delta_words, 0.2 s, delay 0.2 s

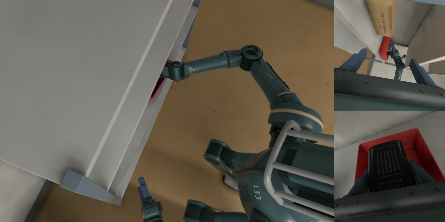R -19 1170 596, -72 58 38, 48 3 87, 88. L 9 1124 89, -32 18 93, 1 -98 20, 101. Camera 1805, 9 94 32, 100 -9 0

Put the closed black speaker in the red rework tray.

R down 8 tipaway 0 close 10 L right 0
